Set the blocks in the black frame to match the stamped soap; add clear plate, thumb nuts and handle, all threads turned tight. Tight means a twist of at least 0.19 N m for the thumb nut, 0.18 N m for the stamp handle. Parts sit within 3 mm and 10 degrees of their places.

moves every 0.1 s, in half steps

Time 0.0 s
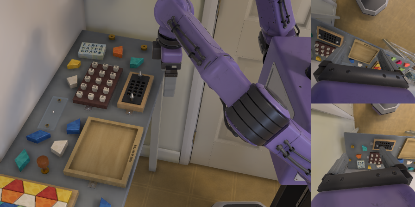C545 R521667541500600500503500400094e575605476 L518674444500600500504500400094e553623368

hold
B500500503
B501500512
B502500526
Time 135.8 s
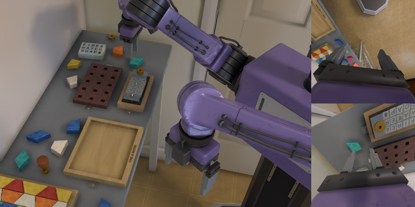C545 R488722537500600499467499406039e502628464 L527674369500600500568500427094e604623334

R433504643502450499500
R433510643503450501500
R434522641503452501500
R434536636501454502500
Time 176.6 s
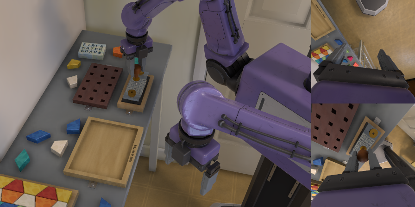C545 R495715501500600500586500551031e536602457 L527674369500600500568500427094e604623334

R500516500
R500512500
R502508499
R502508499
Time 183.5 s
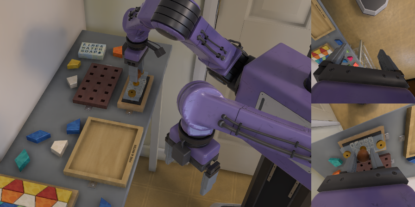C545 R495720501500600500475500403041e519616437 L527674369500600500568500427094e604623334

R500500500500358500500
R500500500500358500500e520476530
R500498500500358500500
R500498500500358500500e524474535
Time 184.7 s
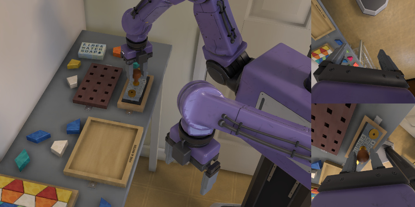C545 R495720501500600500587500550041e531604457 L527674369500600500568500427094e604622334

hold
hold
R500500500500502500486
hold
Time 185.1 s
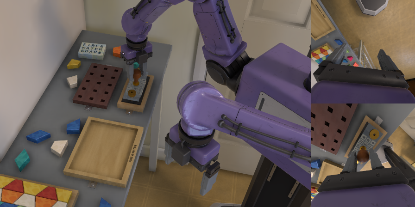C545 R495720501500600500586500551032e531604457 L527674369500600500568500427094e604623334

hold
hold
R502500499500508500500
R502500499500548500500
R502500499500594500500e478516460
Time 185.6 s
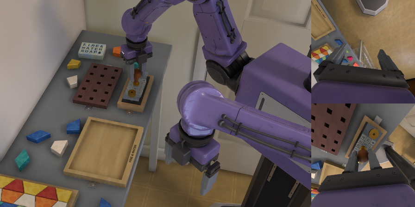C545 R495720501500600500590500544032e531604456 L527674369500600500568500427094e604622334

R502500499500626500500
R500500500502638499500
R500500500502640499500e466528446
R500500500502642499500
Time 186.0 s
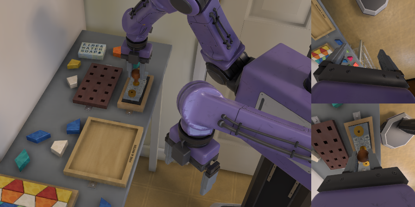C545 R495720501500600499594500467032e526608448 L527674369500600500568500427094e604623334

R500500500502642499500e469532451
R500500500502642499500
R500500500502642499500e473532460
R500500500502642499500
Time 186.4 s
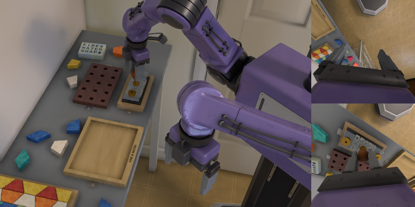C545 R495720501500600500536500407032e521613440 L527674369500600500568500427094e604623334

R500500500502642499500e477530467
R500500500502642499500
R500500500502642499500e482528473
R500500500502642499500
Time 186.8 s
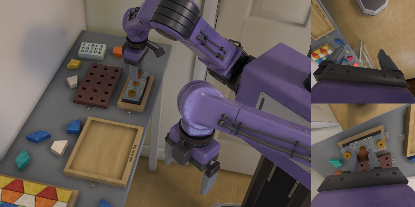C545 R495720501500600500453500412032e518618436 L527674369500600500568500427094e604622334

R500500500502642499500e486526476
R500500500502642499500
R500500500502642499500e487522482
R500500500502642499500e489520483
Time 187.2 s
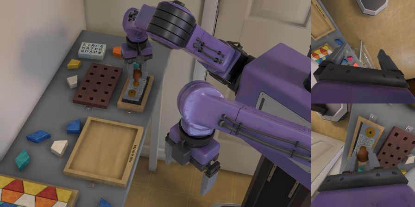C545 R495720501500600500402500478032e515621432 L527674369500600500568500427094e604623334

R500500500500642500500e489522483
R502500499500642500500
R502500499500642500500e492516488
R500500500499642498500
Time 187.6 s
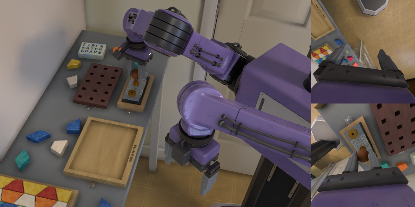C545 R495720501500600500420500560032e514624430 L527674369500600500568500427094e604623334

R500500500499642498500e491514491
R500500500499642498500
R502500499500642500500e494514492
R502500499500642500500
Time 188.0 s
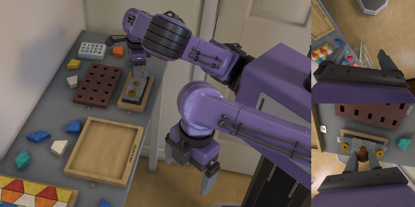C545 R495720501500600500493500600032e513626429 L527674369500600500568500427094e604623334

R502500499500642500500e495512494
R500500500500634500500
R500500500500594500500
R500500500500548500500
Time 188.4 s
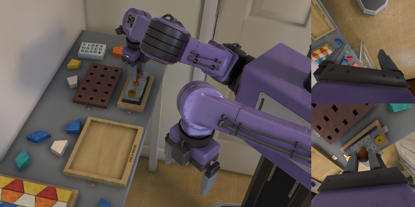C545 R495720501500600500565500576032e512628428 L527674369500600500568500427094e604623334

hold
hold
hold
R500500500500500500510
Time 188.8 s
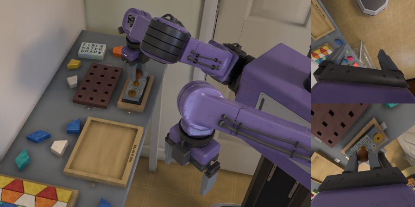C545 R495720501500600500570500571032e512628428 L527674369500600500568500427094e604623334

hold
hold
hold
R502498499500492500500
R502498499500452500500e498502501
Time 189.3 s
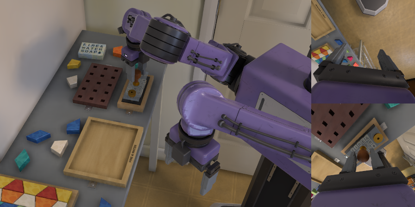C545 R495720501500600500568500573042e512628428 L527674369500600500568500427094e604623334

R500500500498406501500
R500500500500372500500e500496504
R500500500500362500500
R500500500500358500500e504494503
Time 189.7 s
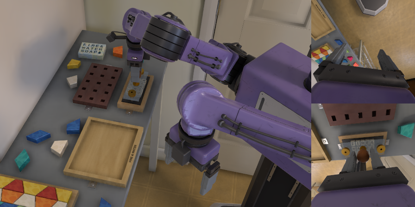C545 R495720501500600500501500600042e513627428 L527674369500600500568500427094e604622334

R500500500500358500500
R500500500500358500500e504494507
R500500500500358500500
R502500499499358498500e506490508
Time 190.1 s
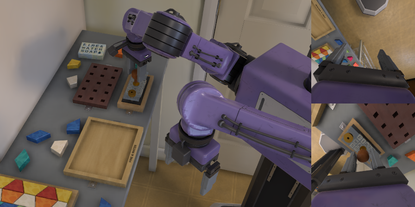C545 R495720501500600500425500566042e513625429 L527674369500600500568500427094e604623334

R502500499499358498500e507488510
R500498500500358500500e506488508
R500498500498358501500
R500500500500358500500e509484513
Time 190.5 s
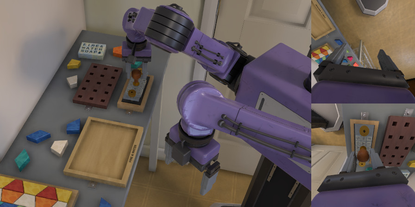C545 R495720501500600500401500486042e515622431 L527674369500600500568500427094e604622334

R500500500500358500500
R500500500500358500500e511484512
R500498500500358500500
R502500499500358500500e511482517
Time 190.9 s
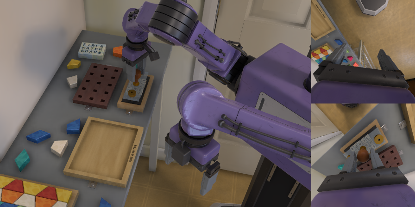C545 R495720501500600500446500416042e517619434 L527674369500600500568500427094e604623334

R500500500500358500500
R502500499500358500500e513478522
R500500500500358500500
R500500500500358500500e518476527
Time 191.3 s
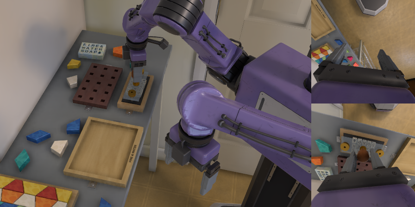C545 R495720501500600500528500404042e519615438 L527674369500600500568500427094e603622334

R500500500500358500500
R500498500500358500500e523474533
R500498500500358500500
R501500502500358500500e527474540
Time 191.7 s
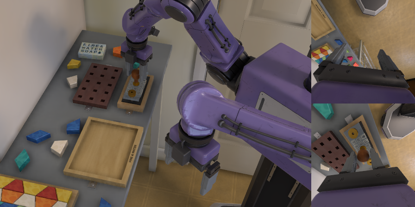C545 R495720501500600500591500459042e523610444 L527674369500600500568500427094e604622334

R501500502500358500500
R500500500500360500500
R500498500500368500500e532476546
R502500499500406500500
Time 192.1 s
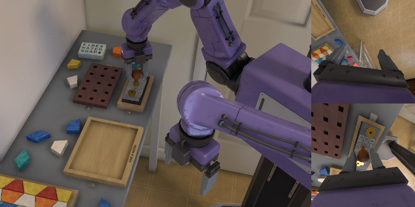C545 R495720501501600500592500540042e529605453 L527674369500600500568500427094e604623334

hold
hold
hold
hold
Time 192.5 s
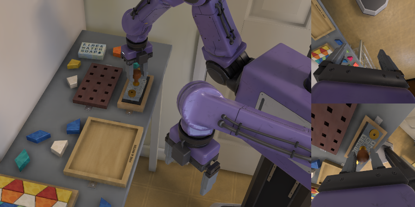C545 R495720501501600500586500551042e530605455 L527674369500600500568500427094e604623334

R500498500500500500485
hold
hold
hold
R500498500501508502500
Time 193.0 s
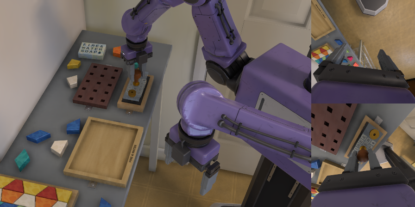C545 R495720501501600500586499551032e530605455 L527674369500600500568500427094e604623334

R500500500501548502500
R500500500501594502500e476516461
R500500500500628500500
R500500500500640500500e464530446
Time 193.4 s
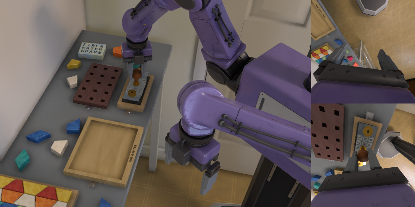C545 R495720501500600500600500509032e527607450 L527674369500600500568500427094e604622334

R500500500502640499500
R500500500503642501500
R501500502502642499500e472530458
R501500502502642499500
